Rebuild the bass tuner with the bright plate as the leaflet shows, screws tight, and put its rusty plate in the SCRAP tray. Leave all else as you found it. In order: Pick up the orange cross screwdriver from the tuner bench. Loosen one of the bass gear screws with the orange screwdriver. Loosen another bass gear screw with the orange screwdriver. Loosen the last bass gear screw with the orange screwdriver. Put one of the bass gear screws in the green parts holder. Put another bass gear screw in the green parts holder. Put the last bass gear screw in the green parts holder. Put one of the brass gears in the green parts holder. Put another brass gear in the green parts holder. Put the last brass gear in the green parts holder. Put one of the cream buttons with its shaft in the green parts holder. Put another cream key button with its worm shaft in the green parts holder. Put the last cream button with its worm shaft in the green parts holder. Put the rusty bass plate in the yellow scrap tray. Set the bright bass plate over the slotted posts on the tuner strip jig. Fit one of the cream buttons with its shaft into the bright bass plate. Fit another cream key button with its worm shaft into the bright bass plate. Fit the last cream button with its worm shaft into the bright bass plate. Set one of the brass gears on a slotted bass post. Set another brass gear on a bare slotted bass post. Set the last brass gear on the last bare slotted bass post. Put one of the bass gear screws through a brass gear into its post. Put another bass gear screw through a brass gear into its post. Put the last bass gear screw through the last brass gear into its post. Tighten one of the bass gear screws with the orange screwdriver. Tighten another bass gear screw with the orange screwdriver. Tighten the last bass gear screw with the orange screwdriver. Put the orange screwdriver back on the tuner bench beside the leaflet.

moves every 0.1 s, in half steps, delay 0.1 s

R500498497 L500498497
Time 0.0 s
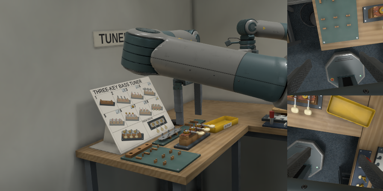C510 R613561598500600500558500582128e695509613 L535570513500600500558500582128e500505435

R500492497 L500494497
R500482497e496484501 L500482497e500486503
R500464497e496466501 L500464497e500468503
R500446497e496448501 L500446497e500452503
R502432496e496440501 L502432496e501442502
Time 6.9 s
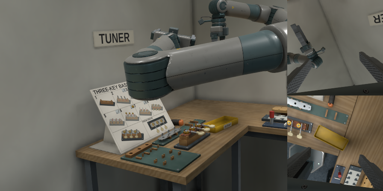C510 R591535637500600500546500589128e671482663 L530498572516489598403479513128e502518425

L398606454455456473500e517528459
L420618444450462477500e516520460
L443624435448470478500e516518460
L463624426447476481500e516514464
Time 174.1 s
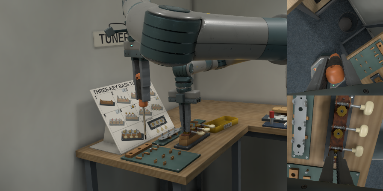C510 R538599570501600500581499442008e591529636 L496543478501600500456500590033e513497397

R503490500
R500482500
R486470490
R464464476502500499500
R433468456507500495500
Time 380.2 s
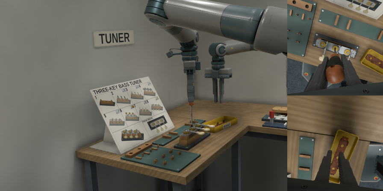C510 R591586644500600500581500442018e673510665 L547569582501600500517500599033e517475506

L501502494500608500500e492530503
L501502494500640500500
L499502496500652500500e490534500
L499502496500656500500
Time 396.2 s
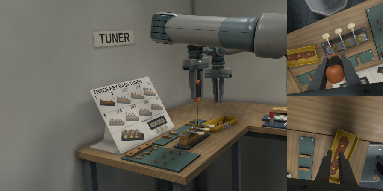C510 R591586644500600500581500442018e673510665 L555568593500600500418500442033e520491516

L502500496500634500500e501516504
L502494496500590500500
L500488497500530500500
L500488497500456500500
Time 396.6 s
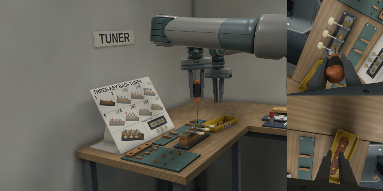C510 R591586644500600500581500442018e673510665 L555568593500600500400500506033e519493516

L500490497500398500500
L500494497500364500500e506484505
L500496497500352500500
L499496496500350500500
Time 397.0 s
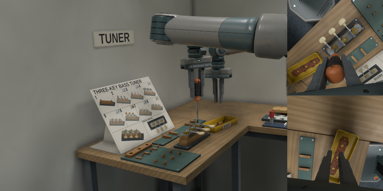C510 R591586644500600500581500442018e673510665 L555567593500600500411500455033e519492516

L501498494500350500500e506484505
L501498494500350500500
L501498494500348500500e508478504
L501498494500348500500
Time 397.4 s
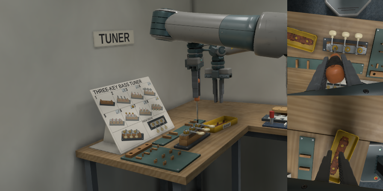C510 R591586644500600500581500442018e673510665 L555567593500600500473500404033e520488516

L502498496500348500500e510478508
L500496497500348500500
L502498496500348500500e510478508
L502498496500348500500
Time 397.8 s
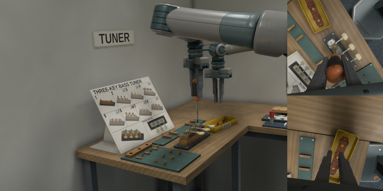C510 R591586644500600500581500442018e673510665 L555567593500600500555500416033e521484516

L502496496500348500500e512474506
L502496496500348500500
L502496496500348500500e515470507
L502498496500348500500
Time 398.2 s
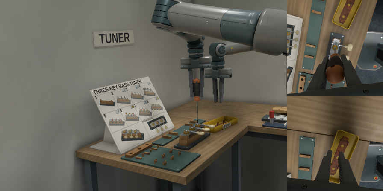C510 R591586644500600500581500442018e673510665 L555567593500600500599500486033e522480516

L502498499500348500500e518468509
L502498499500346500500
L502496499500344500500e523462508
L503496498502350499500
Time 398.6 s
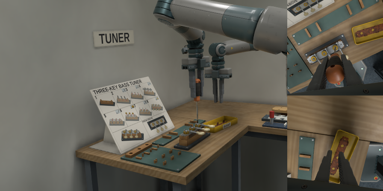C510 R591586644500600500581500442018e673510665 L555567593500600499575500566033e525475517

L502496496500364500500
L500500497500394500500e517474507
L500506497500434500500
L500510497
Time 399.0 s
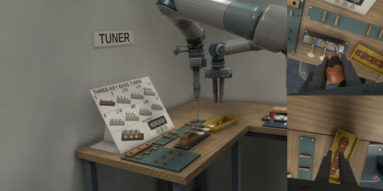C510 R591586644500600500581500442018e673510665 L555567593501600499513501599033e528469518

hold
hold
hold
L501502494500548500500
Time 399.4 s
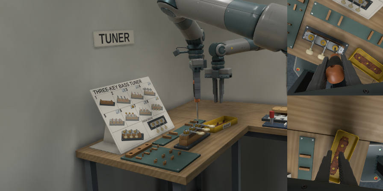C510 R591586644500600500581500442018e673510665 L556568593500600500505500600033e529468519

L501502494500596500500
L501502494500636500500e479546498
L499502496500650500500
L499502496500656500500e483544500
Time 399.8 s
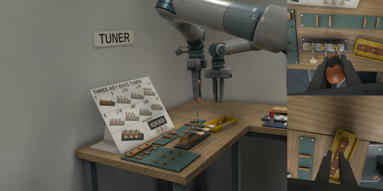C510 R591586644500600500581500442018e673510665 L556568593500600500552500585033e527471518

L501502494500656500500
L499502496500658500500e487542502
L499502496500656500500
L499502496500658500500e490540502
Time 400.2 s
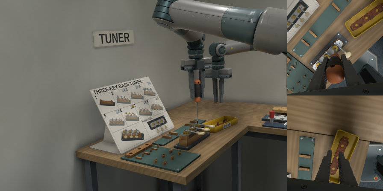C510 R591586644500600500581500442018e673510665 L555568593500600500599500516033e524477517

L500502497500656500500
L500502497500656500500e492536503
L500502497500656500500
L500502497500658500500e495530503
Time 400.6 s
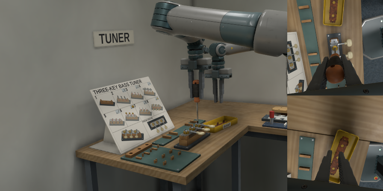C510 R591586644500600500581500442018e673510665 L555568593500600500576500436033e522483516

L500502497500658500500
L500502497500658500500
L502502499500656500500e498526504
L502502499500654500500
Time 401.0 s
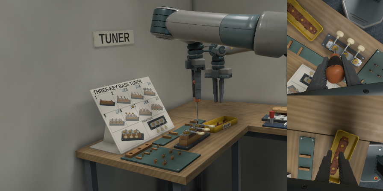C510 R591586644500600500581500442018e673510665 L555568593500600500500500400033e520487516

L503502498500652500500
L502502496500654500500e499526506
L502502496500654500500
L502502496500656500500e498518501
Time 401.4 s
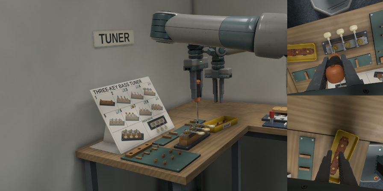C510 R591586644500600500581500442018e673510665 L555568593500600500425500434033e520490516

L502502496500652500500
L502496496500614500500
L502490496499562498500
L500488497499484498500
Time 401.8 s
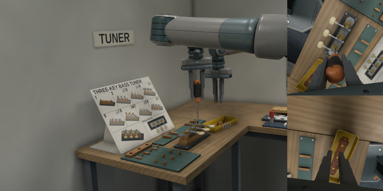C510 R591586644500600500581500442018e673510665 L555568593500600501400500503033e519493516

L500488497500420500500e505484504
L500492497500376500500e505482504
L499496496501356502500e505482504
L499498496500350500500
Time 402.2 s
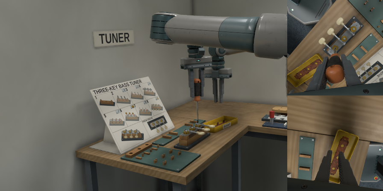C510 R591586644500600500581500442018e673510665 L555567593500600500407500464033e520491516

L499498496500348500500e506486505
L499496496500348500500
L499496496500348500500e508476504
L501498494500348500500
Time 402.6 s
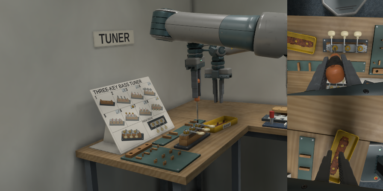C510 R591586644500600500581500442018e673510665 L555567593500600500466500406033e520488516

L502498496500348500500e510478508
L502498496500348500500
L502498496500348500500e511474505
L502498496500348500500
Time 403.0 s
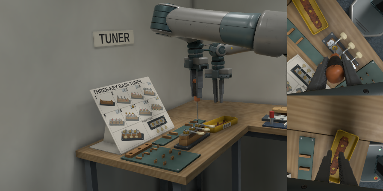C510 R591586644500600500581500442018e673510665 L555567593500600500548500412033e521484516

L502496496500348500500
L504496495500348500500e512476506
L502496496500348500500e515470507
L502498496500348500500
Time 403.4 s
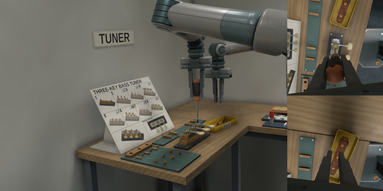C510 R591586644500600500581500442018e673510665 L555567593500600500598500478033e522480516

L500498497500348500500e517468507
L502498499500348500500
L500498497500346500500e521464510
L503496498500346500500
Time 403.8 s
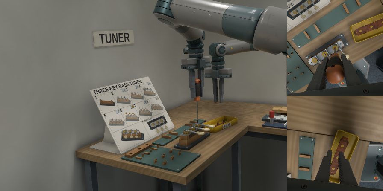C510 R591586644500600500581500442018e673510665 L555567593500600499581500559033e525474517

L503496498502358499500
L502498496500378500500e521472510
L500504497500418500500
L500510497500456500500
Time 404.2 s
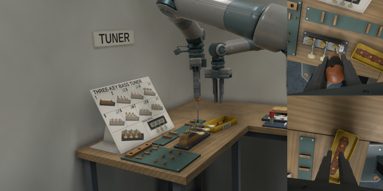C510 R591586644500600500581500442018e673510665 L556567593500600500517500598033e528468518

hold
hold
hold
L502502496500500500500
hold
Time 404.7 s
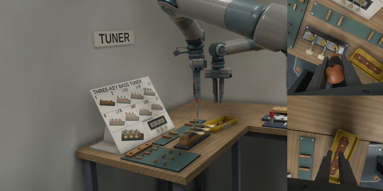C510 R591586644500600500581500442018e673510665 L556568593500600500505500600033e529467519

hold
hold
hold
L501502494500548500500
L501502494500598500500e483536500
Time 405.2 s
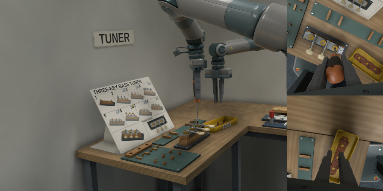C510 R591586644500600500581500442018e673510665 L556568593500600500505500600033e529467519

L501502494500638500500
L501502494500652500500e479546498
L499502496500656500500
L499502496500656500500e483544500
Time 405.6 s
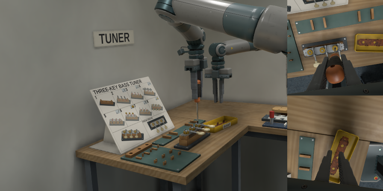C510 R591586644500600500581500442018e673510665 L556568593500600500569500572033e526472518

L499502496500656500500
L499502496500658500500e487540502
L499502496500658500500
L499502496500658500500
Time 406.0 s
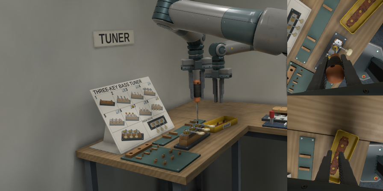C510 R591586644500600500581500442018e673510665 L555568593500600500600500495033e523478517

L500502497500656500500e491536501
L500502497500658500500
L500502497498658501500
L500502497500658500500e495532503
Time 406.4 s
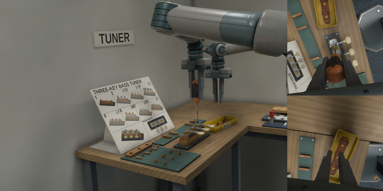C510 R591586644500600500581500442018e673510665 L555568593500600500561500421033e521483516

L502502499500656500500
L500502497500656500500
L502502499500658500500e497526502
L502502499500658500500
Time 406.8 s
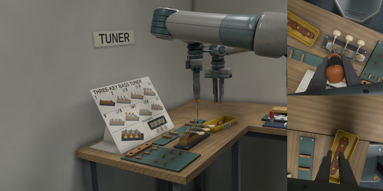C510 R591586644500600500581500442018e673510665 L555568593500600500479500402033e520487516

L503502498500658500500
L502502496500658500500e499526506
L502502496500658500500
L502500496500650500500e498516501
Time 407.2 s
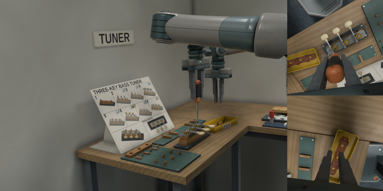C510 R591586644500600500581500442018e673510665 L555568593500600500412500453033e520491516

L502496496500608500500
L502490496500554500500
L500488497499478498500
L500488497500414500500
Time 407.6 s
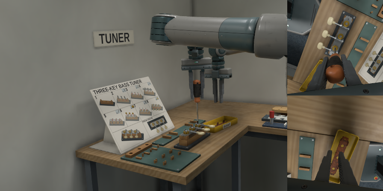C510 R591586644500600500581500442018e673510665 L555568593500600500400500506033e519492516

L499494496500372500500e505486504
L499496496500356500500
L499498496500350500500e506478501
L500496497500350500500
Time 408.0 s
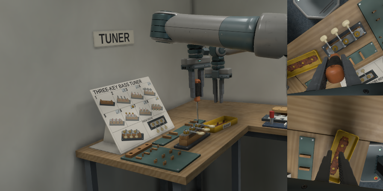C510 R591586644500600500581500442018e673510665 L555567593500600500418500443033e520490516

L499496496500348500500
L501498494500348500500e506484505
L501498494500348500500
L501498494500348500500e510476508
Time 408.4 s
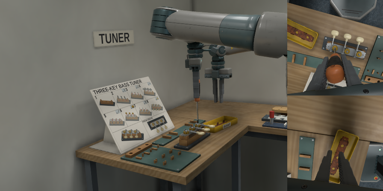C510 R591586644500600500581500442018e673510665 L555567593500600500488500401033e520487516

L501498494500348500500
L502498496500348500500e512474506
L502496496500348500500
L502496496500348500500e513474508
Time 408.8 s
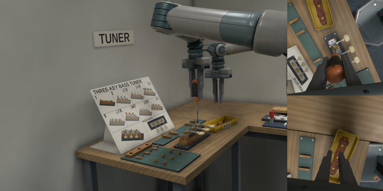C510 R591586644500600500581500442018e673510665 L555567593500600500567500426033e521483516

L502496496500348500500
L502498496500348500500e517470510
L503498498500348500500
L503498498500344500500e521464510
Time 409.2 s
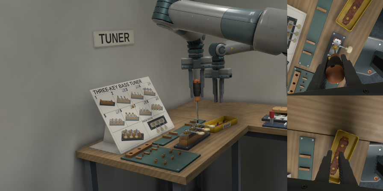C510 R591586644500600500581500442018e673510665 L555567593500600500600500501033e523478516

L503496498500342500500
L503496498500340500500e523462508
L502496496500346500500
L500496497500360500500e524464510
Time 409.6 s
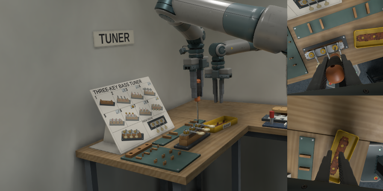C510 R591586644500600500581500442018e673510665 L556567593500600499563500578033e526472518

L500500497502386499500
L500506497502426499500
L500510497
L500508497
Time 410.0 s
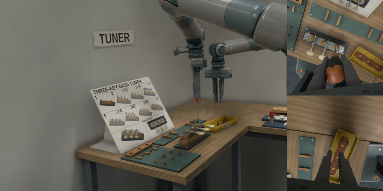C510 R591586644500600500581500442018e673510665 L556568593501600500508500600033e529466518

hold
L502502496
hold
hold
L502502496498548501500
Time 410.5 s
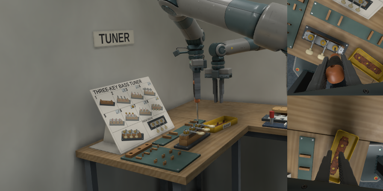C510 R591586644500600500581500442018e673510665 L556568593501600500505500600033e530466518

L502502496500596500500e486532500
L501502494500636500500
L501502494500652500500
L501502494500656500500e478548496
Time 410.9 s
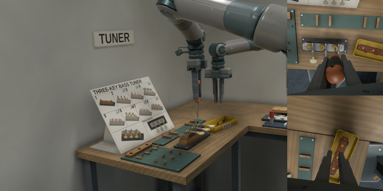C510 R591586644500600500581500442018e673510665 L556568593500600500552500586033e528469518

L499502496500656500500
L499502496500658500500e484540499
L499502496500658500500
L499502496500658500500
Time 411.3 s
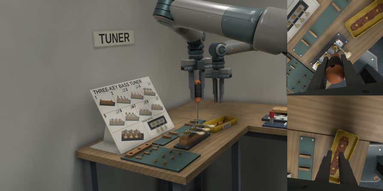C510 R591586644500600500581500442018e673510665 L555568593500600500599500516033e524476517

L499502496500656500500e487540499
L500502497500656500500
L500502497500658500500
L500502497500658500500e493536505
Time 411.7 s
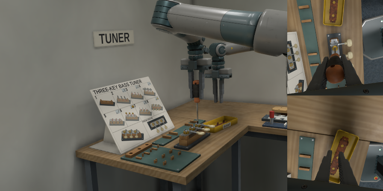C510 R591586644500600500581500442018e673510665 L555568593500600500577500436033e522481516

L500502497500658500500
L500502497500656500500e496530505
L502502499500658500500
L502502499500658500500e498526504
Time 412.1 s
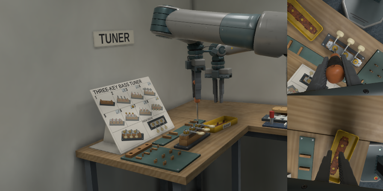C510 R591586644500600500581500442018e673510665 L555568593500600500500500400033e521486516

L502502499500658500500
L503502498500658500500
L503502498500656500500e499526506
L502502496500658500500
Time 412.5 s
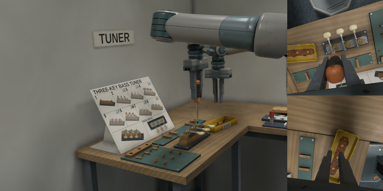C510 R591586644500600500581500442018e673510665 L555568593500600500424500435033e520490516

L502500496499650498500e500518503
L502496496499610498500
L502490496499554498500
L500488497500478500500
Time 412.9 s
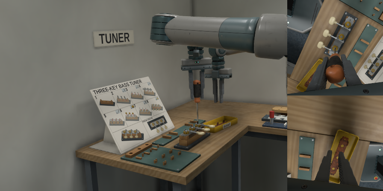C510 R591586644500600500581500442018e673510665 L555568593500600500400500504033e520492516

L500488497500414500500e504486502
L499494496500372500500e504484502
L499496496500354500500
L499498496501350502500
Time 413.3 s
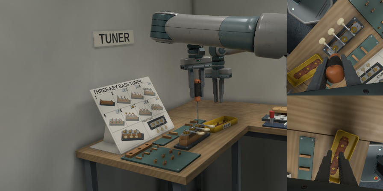C510 R591586644500600500581500442018e673510665 L555567593500600500408500461033e520490516

L499496496501348502500e506484505
L499498496500348500500e508476504
L501498494500348500500
L501498494500348500500
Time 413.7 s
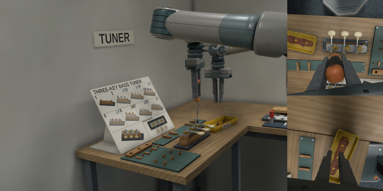C510 R591586644500600500581500442018e673510665 L555567593500600500468500405033e520487516

L501496494500348500500e508480504
L502496496500348500500
L502496496500348500500e512474506
L502498496500348500500
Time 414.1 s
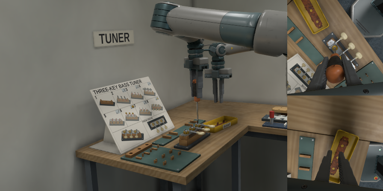C510 R591586644500600500581500442018e673510665 L555567593500600500550500413033e521483516

L502498496500348500500e513470505
L502498496500348500500
L502496496500348500500
L502498496500348500500e517468507
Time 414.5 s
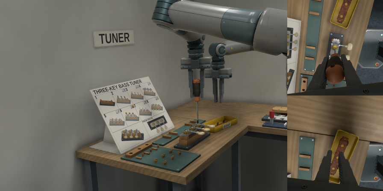C510 R591586644500600500581500442018e673510665 L555567593500600500598500480033e523478517

L503496498500346500500
L503498498500344500500
L503496498500340500500e524462510
L503498498500344500500
